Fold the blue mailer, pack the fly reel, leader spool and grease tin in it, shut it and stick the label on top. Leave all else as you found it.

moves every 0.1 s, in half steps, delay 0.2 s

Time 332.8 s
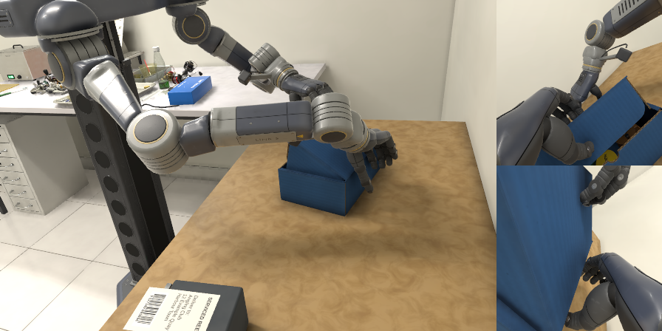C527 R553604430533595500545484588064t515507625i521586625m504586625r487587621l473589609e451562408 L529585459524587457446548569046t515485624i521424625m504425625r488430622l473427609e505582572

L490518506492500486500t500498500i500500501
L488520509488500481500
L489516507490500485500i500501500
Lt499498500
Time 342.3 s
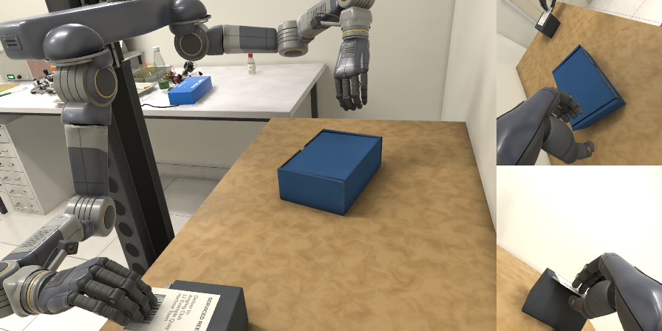C527 R448600350582553477551415486009t515534625i521560626m504558626r487561621l473564609e394614435 L554578479523597513551477583048t515485625i521422626m504422626r488422622l473419610e527552555

Rt500505499m500497498r500494500l500494500
Rt501508497i500495498m501494498r500492500l500491500 L499500502
Rt501512495i499492496m501493498
Rt502516494i499491496r501497499
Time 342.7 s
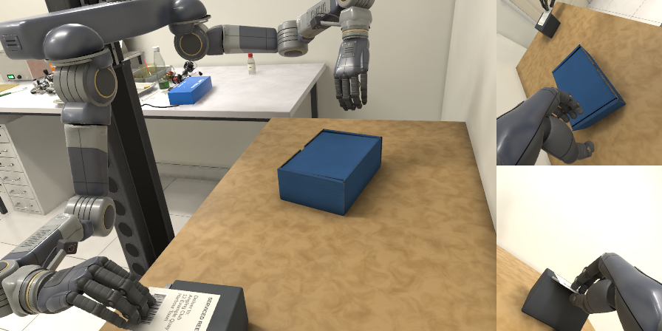C527 R448599350582553477551415486003t515538626i521556627m503557626r487554622l472558609e394614435 L554578480523596513551477583048t515485625i521422626m504422626r488422622l473419610e527552555

Rr501496498
Rm500494497r501495498
Rt501512495r501496498
hold
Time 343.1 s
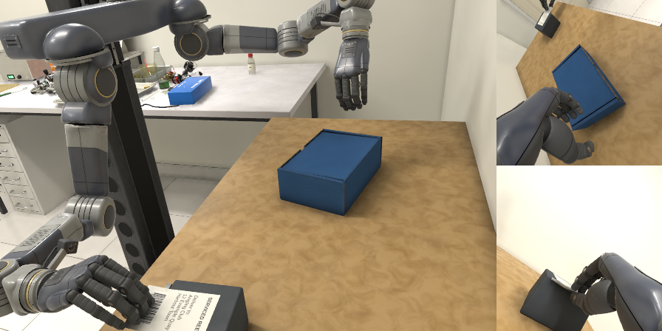C527 R448599350582552476551415486000t515541624i521554625m504555626r487552622l472551609e394614435 L554578480523597513551477583048t515485625i521422626m504422626r488422622l473419610e527552555

R499502502
R488496505
R474488509
R456468512
R440448517
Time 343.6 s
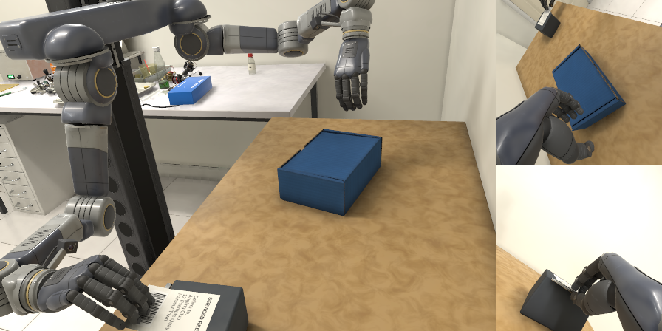C527 R448599350582553477551415486000t515541624i521554625m504555626r488552622l472551609e394614435 L555578480523597513551477583048t515485625i521422626m504422626r488422622l473419610e527552555

R435430518t502512496r500499499
R447422516e471488482
R466416511e471484474
R487416511500498500500e485484469
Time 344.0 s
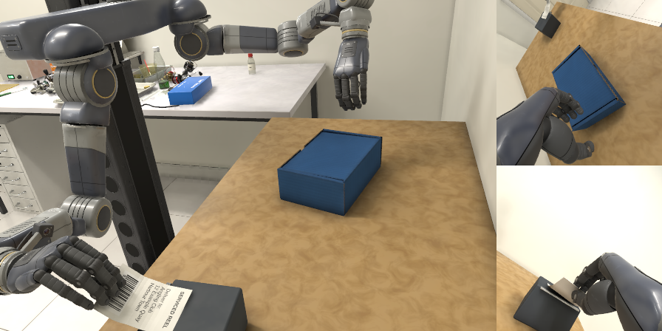C527 R437589352582553477551415486000t515543623i520554625m504553625r488549620l472551609e391613434 L554578480523596513551477583048t515485625i521422626m504422626r488422622l473419610e527552555

R517442526500490500500e508492477
R543472545501482498500
R559486554501480498500
R563488559500478500500
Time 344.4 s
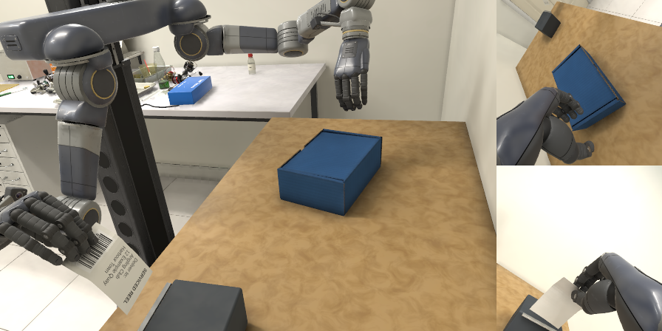C527 R435573356582553479552415487000t515543623i520554625m504553625r488550621l472551609e388611429 L554578479523596513551477583048t515485625i521422626m504422626r488422622l473419610e527552555

R564488561500476500500
R566488562500476500500
R569490564498474499500
R571490565498474499500
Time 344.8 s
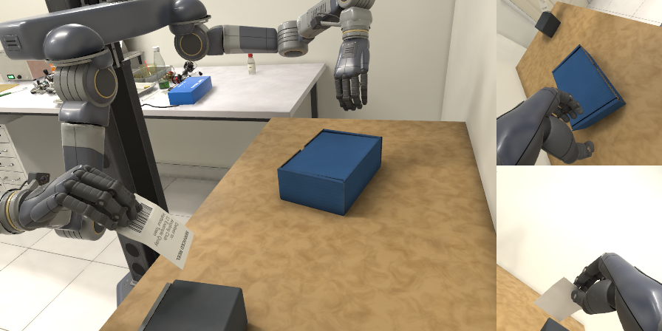C527 R447571367584553491553415494000t515543623i520554625m504553625r488550621l472551609e392612430 L554578479523596513551477583048t515485625i521422626m504422626r488422622l473419610e527552555

R572490568501474498500
R573490569501474498500e512500495
R575492570500472500500e512498491
R575494570500472500500e518496489
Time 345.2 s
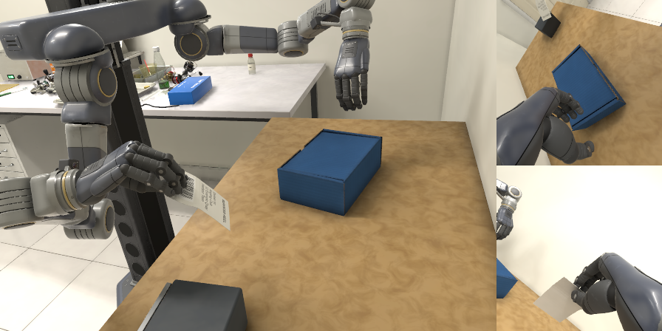C527 R464569383584553509553415506000t515543623i520554625m504553625r488550621l472551609e396613430 L554578479523596513551477583048t515485625i521422626m504422626r488422622l473419610e527552555

R575496570500474500500
R577498571500474500500t501511496m500497499
R578498569501472498500
R576498568499472497500
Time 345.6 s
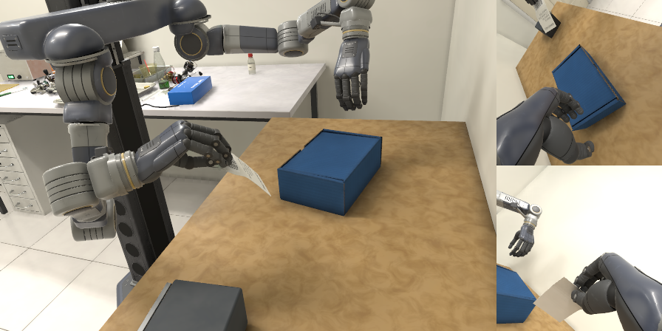C527 R481567399580553527551415517000t515543623i520554625m504553625r488550621l472551609e399612428 L554578479523596513551477583048t515485625i521422626m504422626r488422622l473419610e527552555

R575500570498474499500
R573500569500474500500e535484471
R574500567500474500500e538480469
R573500566500476500500e548478472
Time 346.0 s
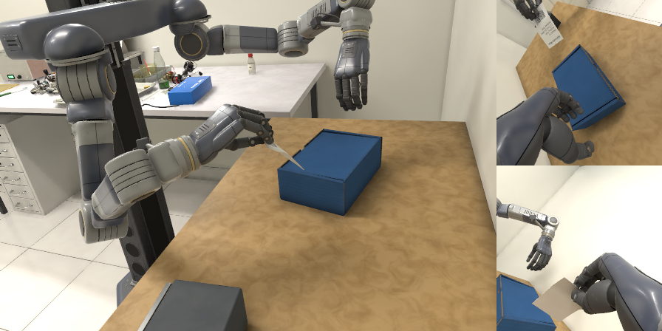C527 R498567414573553543546415527000t515543623i520554625m504554626r488550621l472551609e407610424 L554578480523596513551477583048t515485625i521422626m504422626r488422622l473419610e527552555

R571500565500476500500e554476478
R569500564501476498500e557474480
R567502561501478498500
R563502559500478500500
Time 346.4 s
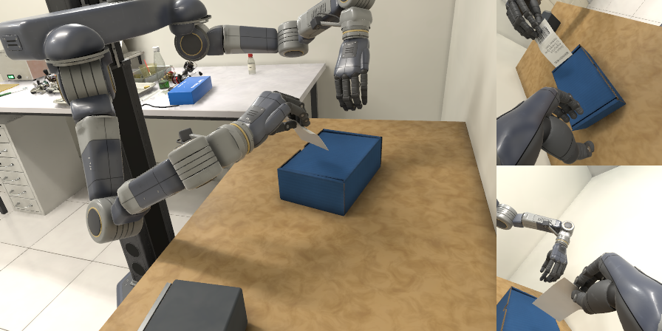C527 R514568429563554556540416535000t515543623i520554625m504554626r488550621l472551609e417605417 L554578480523596513551477583048t515485625i521422626m504422626r488422622l473419610e527552555

R561500555500480500500
R554502551500482500500
R532500532501488498500
hold
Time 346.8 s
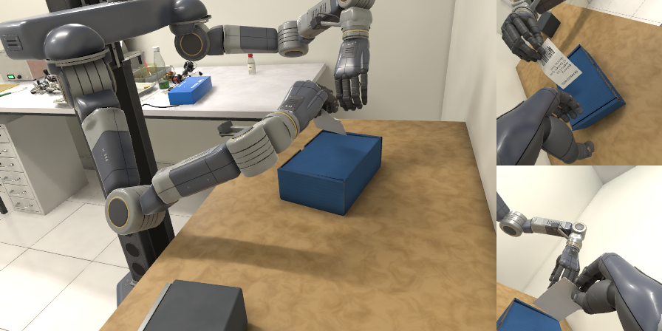C527 R528568442552553566533415542000t515543623i520554625m504554626r488550621l472551609e430599415 L554578480523597513551477583048t515485625i521422626m504422626r488422622l473419610e527552555

hold
hold
R497500501
hold
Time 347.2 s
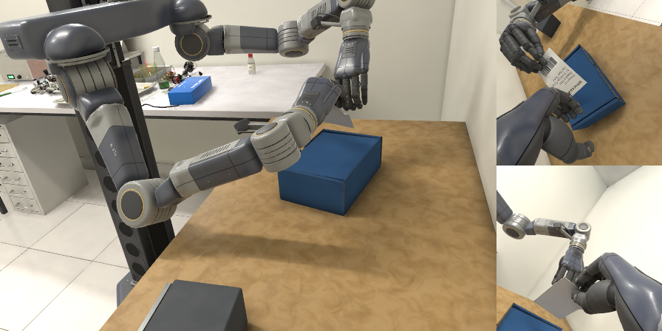C527 R533568447549553569531415543000t515543623i520554625m504554626r488550621l472551609e435597415 L554578480523597513551477583048t515485625i521422626m504422626r488422622l473419610e527552555

L499500502
R497502501 L499500502
hold
hold
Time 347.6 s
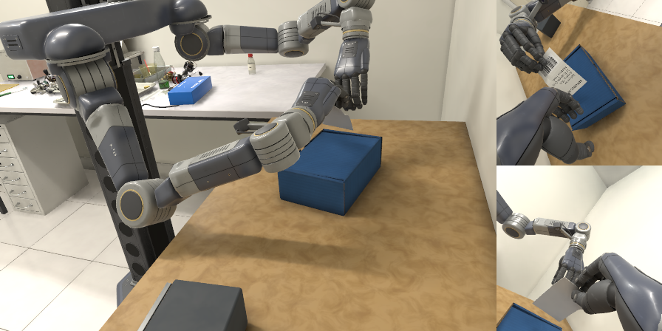C527 R533569447549553569531415543000t515543623i520554625m504554626r488550621l472551609e435597415 L554578480523597513551477583048t515485625i521422626m504422626r488422622l473419610e527552555

hold
R500516504 L496500495
R502534508 L493502492500502500500
R503542506 L489506487
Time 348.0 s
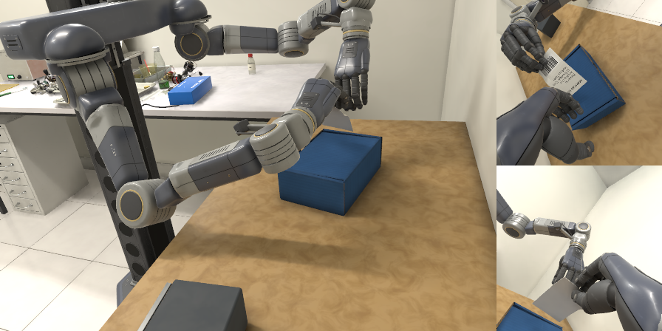C527 R533569447549553569531415543000t515543623i520554625m504554626r488550621l472551609e435597415 L555578480523597513551477583048t515485625i521422626m504422626r488422622l473419610e527552555

R500540500e491508504 L485512482
R492542491 L480518475
R484544479 L473524466
R481546478 L471530463
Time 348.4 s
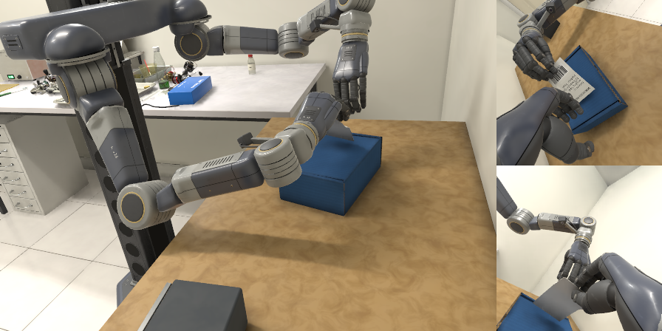C527 R533577448549553569531415543000t515543623i520554625m504554626r488550621l472551609e434599417 L553580477523597513552477582048t515485625i521422626m504422626r488422622l473419610e527553553

R483544481 L471534465
R489532487 L477534471
R492518493 L483532481e498510492
R495508497 L490532490
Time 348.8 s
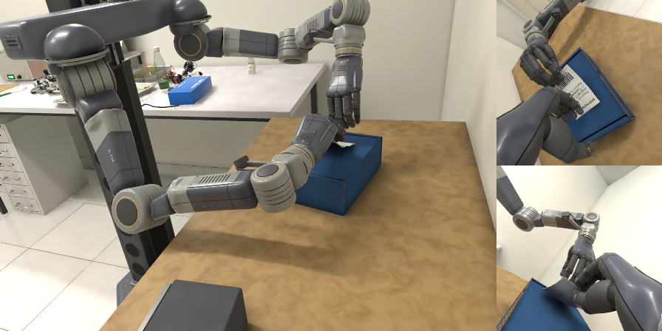C527 R530587443549552569531415543000t515543623i520554625m504554626r488550621l472551609e430602419 L547586469523597513552477582048t515485625i521422626m504422626r488422622l473419610e527557549

L495528497
L497516501
R499498502
hold
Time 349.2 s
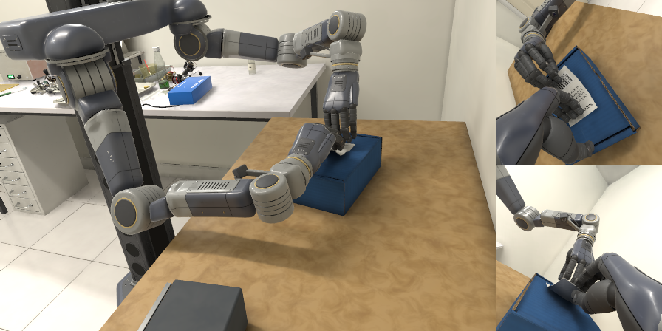C527 R529590442549553569531415543000t515543623i520554625m503554626r488550621l472551609e429603420 L545593466523597513552477583048t515485625i521422625m504422626r488422622l473419610e526560548

hold
Rt500511495m501495497
hold
R500498500
